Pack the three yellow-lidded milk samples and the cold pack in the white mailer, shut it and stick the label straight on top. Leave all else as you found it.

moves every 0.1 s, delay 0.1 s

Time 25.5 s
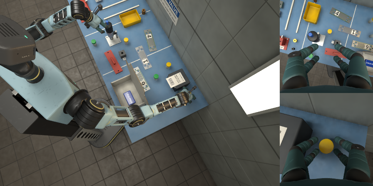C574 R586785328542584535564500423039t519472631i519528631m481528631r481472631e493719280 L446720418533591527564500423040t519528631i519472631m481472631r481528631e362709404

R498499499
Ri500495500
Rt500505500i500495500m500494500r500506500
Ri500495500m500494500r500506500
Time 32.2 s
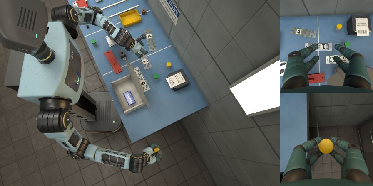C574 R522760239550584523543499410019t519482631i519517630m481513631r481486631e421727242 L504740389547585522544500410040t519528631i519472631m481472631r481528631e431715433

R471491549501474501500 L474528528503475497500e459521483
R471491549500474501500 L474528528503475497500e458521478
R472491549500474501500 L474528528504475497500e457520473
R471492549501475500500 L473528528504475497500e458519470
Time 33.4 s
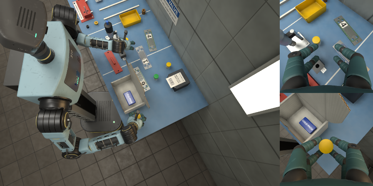C574 R496756290515584552596500472019t519482631i519517630m481513631r481486631e416728243 L480766418518577561596500472040t519528631i519472631m481472631r481528631e396729402

R473505560500475500500 L481520519504482500500e495504454
R474506561500475500500 L487513512e499502469
R474507562501475500500 L493507506501494500500
R474507562501474500500
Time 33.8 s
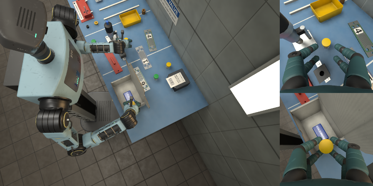C574 R488758309501584554600500499019t519482631i519517630m481513631r481486631e421730247 L475771423508575565599500487040t519528631i519472631m481472631r481528631e395730390

R474507563501474500500
R474507563501474500500
R474507561500475500500
R477506554500478500500
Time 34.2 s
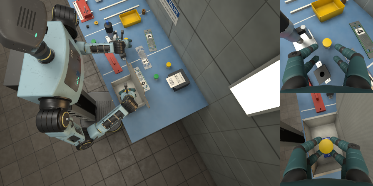C574 R480760329485584552596500527019t519482631i519517630m481513631r481486631e428731256 L475772423508576565599500488040t519528631i519472631m481472631r481528631e395730390

R481505543500483500500
R488503528501489500500
R493501514
hold
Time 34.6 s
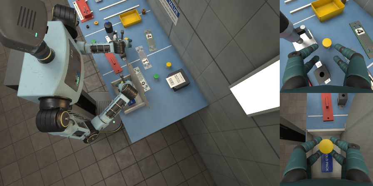C574 R476762341477584549591500542019t519482631i519517630m481513631r481486631e433731263 L476772424508576565599500488040t519528631i519472631m481472631r481528631e395730390

hold
hold
hold
hold
hold
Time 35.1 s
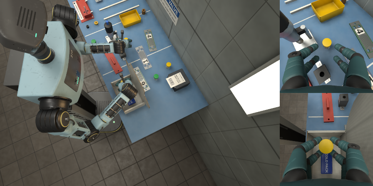C574 R475762341477584550591500542019t519482631i519517630m481513631r481486631e433731263 L475772423508576565599500488040t519528631i519472631m481472631r481528631e395730390

R499500499 L499499499
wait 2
R500515499
R500530500
R499543500
R499545500
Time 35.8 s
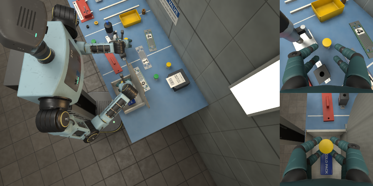C574 R476767341477584550591500542019t519482631i519517630m481513631r481486631e432732263 L476772423508576565599500488040t519528631i519472631m481472631r481528631e395730390

R499540500
R499531499
R499524499
R499519499
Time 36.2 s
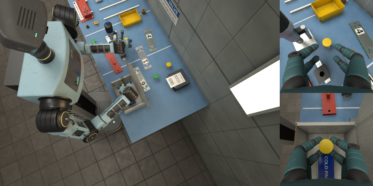C574 R476780341477584550591500542019t519482631i519517630m481513631r481486631e431732263 L476772423508576565599500488040t519528631i519472631m481472631r481528631e395730390

R499512499
Ri500497499m500499500r500501500
Rt500501500i500499500m500499500
Rt500499500i500501500m500501500r500499500
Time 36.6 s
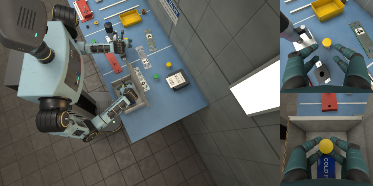C574 R476784341477584550591500542019t519482631i519517630m481513631r481486631e431732263 L475772423508576565599500488040t519528631i519472631m481472631r481528631e395730390

R499501499t500496500i500503500m500504500r500496500
Rt500495500i500505500m500506500r500494500
hold
Rt500499500
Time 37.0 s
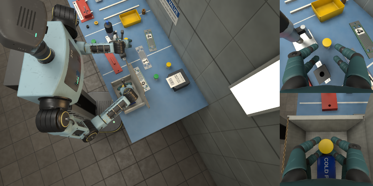C574 R476784341477584550591500542027t519478631i519521631m481517631r481482631e430732263 L476772423508576565599500488040t519528631i519472631m481472631r481528631e395730390

hold
hold
hold
R499480500 L500511510e502501492
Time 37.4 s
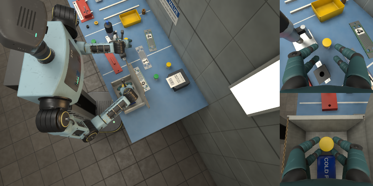C574 R476784341477584550591500542030t519477631i519523631m481519631r481480631e430732263 L476772423508576565599500488040t519528631i519472631m481472631r481528631e395730390

R499461500 L501522519e505502486
R500445498 L502529526e508502483
R500441493499502500500t500498500i500501500m500505500r500495500 L502528525t500495500i500505500m500505500r500495500e509502484
R502444479499506500500i500502500m500506500 L501525522e510501485
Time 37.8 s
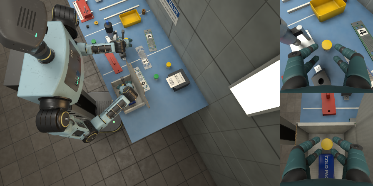C574 R476773341478584550591499542030t519477631i519523631m481520631r481480631e431732262 L476778429508576565599500488040t519528631i519472631m481472631r481528631e397731385

R504450462499511500500t500496500i500504500m500507500r500493500 L500521517t500495500e510501486
R506458447499516500500 L499514511t500495500i500505500m500505500r500495500e507501489
R507463438498518500500t500495500i500505500m500505500r500495500 Lt500495500i500505500m500505500r500495500
R508467433498520500500 Lt500495500
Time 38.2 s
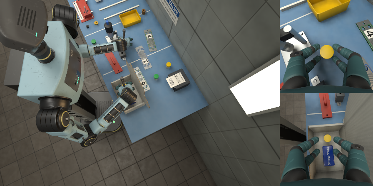C574 R478757329484584551595499530037t519473631i519527631m481526631r481473631e427731253 L477785435508576565599500488027t519521631i519478631m481478631r481522631e399731381

R508468432497520500500t500495500i500505500m500505500r500496500e478492468 Lt500495500i500504500m500504500r500496500
R509469433497520500500t500497500e481487463 Lt500495500i500504500m500504500r500496500
R508470435497520500500t500497500i500504500m500504500r500496500e484483460 Lt500501500i500499500m500499500r500495500
R507474443498517500500i500502500e488481460 Lt500498499i500504499m500504499r500497499
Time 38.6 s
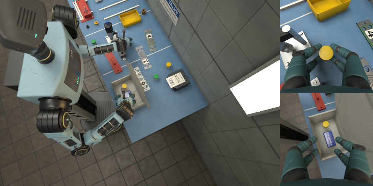C574 R480746308496586552600499508047t519468631i519531631m481531631r481469631e421727242 L477785435508576565599500488020t519517631i519481631m481481631r481518631e399731381

R505478453498514500500e492479462 Lt500497498i500506498m500506498r500496498
R504486470499509500500e496484472
Lt500497499
R500497495 Li500504499
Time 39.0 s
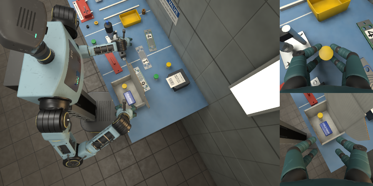C574 R482740293504586550600499493049t519467631i519532631m481533631r481467631e418722232 L477785435508576565599500488019t519517630i519482631m481481631r481518631e399731381

hold
hold
L499499500
L499494500
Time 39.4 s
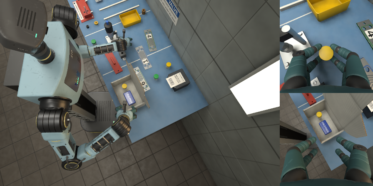C574 R483740292504586550600499493049t519467631i519532631m481533631r481467631e418721231 L477785435508576565599500488019t519517631i519482631m481482631r481518631e399731381

L500486499
L499475497
L499465494
L498459492e497498495
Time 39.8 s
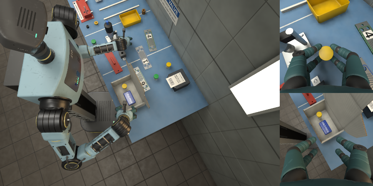C574 R483740292504586550600500493049t519467631i519532631m481533631r481467631e418721231 L477780434508576565599500488019t519517630i519482631m481482631r481518631e398731380

L498458491e498498496
L498470493
L498483497
hold
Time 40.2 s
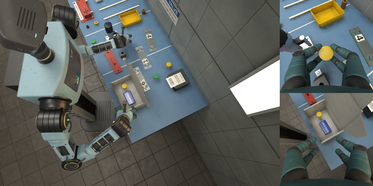C574 R483740292504586550600500493049t519467631i519532631m481533631r481467631e418721231 L477768431508576565599500488019t519517630i519482631m481482631r481518631e398730379

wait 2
L499500500
hold
L500500499500504500500
L500499498500511500500
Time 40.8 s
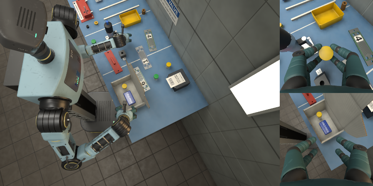C574 R483740292504586550600500493049t519467631i519532631m481533631r481467631e418721231 L477767431508576565599500488019t519517630i519482631m481482631r481518631e398730379

L500499497499518500500
L500498496499523500500
L500499496498525500500
L501499496498525501500e472490523
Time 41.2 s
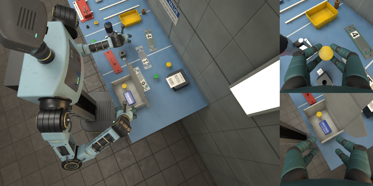C574 R483740292504586550600500493049t519467631i519532631m481533631r481467631e418721231 L477767430520576562595500469019t519517630i519482631m481482631r481518631e390728382

L501499496498525501500e473489526
L501499496499525501500e474488528
L501498496499525500500e475486529
L501498496499525500500
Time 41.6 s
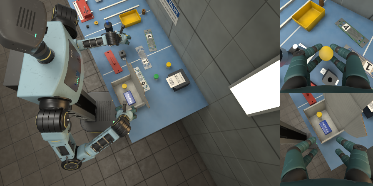C574 R483740292504586550600500493049t519467631i519532631m481533631r481467631e418721231 L478767429535577553583501444018t519516630i519483631m481482631r481518630e382725391

L501498496498525500500
L501499496498525501500
L501499496499525501500
L502499495499525501500e487479539
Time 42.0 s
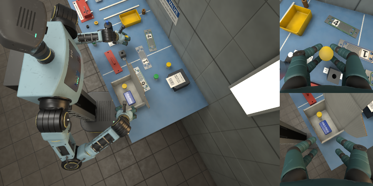C574 R482740292504586550600499493049t519467631i519532631m481533631r481467631e418721231 L479767427548578540564500423017t519516630i519483631m481482631r481518630e376719401

L502498496499525501500e489477542
L502498496499525501500e493475544
L501499496499525501500
L502499496499525501500
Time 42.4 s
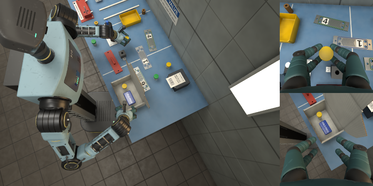C574 R482740293504586550600499493049t519467631i519532631m481533631r481467631e418721231 L480766425556579525541500409017t519516630i519483631m481482631r481518630e373712415

L502499495499525502500
L502498495499525502500
L501498493499525501500
L500498491500525500500
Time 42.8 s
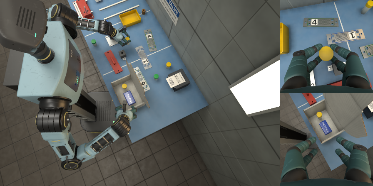C574 R482740293504586550600499493049t519467631i519532631m481533631r481467631e418721231 L481766423559580508514500401017t519516630i519483631m481482631r481518630e375703428

L498497486500524500500e507473529
L496497482500524499500e506478521
L494496476500525499500e503482515
L492495471499525498500e502484512
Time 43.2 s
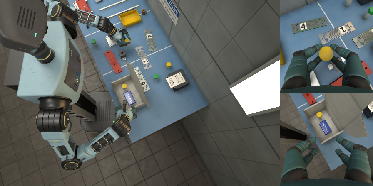C574 R482740293504586550600499493049t519467631i519532631m481533631r481467631e418721231 L480765419559580492487500401017t519516630i519483631m481482631r481518630e377695436

L490494466499525497500e499488507
L487494461498524496500e497491503
L485493456498524495500e494496497
L483492451497524495500e491503490
